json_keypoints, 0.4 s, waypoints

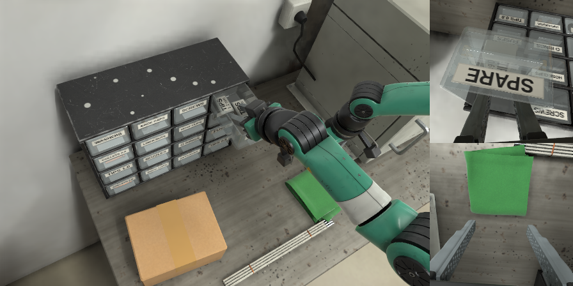R 335 26 982, 0 0 -100, 0 100 0, 80. L 487 224 1111, 74 -7 -67, -13 96 -24, 28. Base. Camera 151 547 1692, 41 -34 -84, -49 -87 11
{"right": {"points": [335.4, 26.1, 1102.2, 335.5, -23.9, 982.2, 335.5, 76.1, 982.2]}, "left": {"points": [398.7, 231.9, 1191.6, 484.0, 247.1, 1105.2, 490.3, 201.1, 1116.6]}, "base": [0.0, 0.0, 0.000]}

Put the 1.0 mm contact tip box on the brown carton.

{"right": {"points": [334.9, 26.3, 1140.6, 335.0, -23.7, 1020.6, 335.0, 76.3, 1020.6]}, "left": {"points": [398.1, 232.0, 1227.3, 482.5, 247.3, 1140.0, 488.7, 201.5, 1150.9]}}
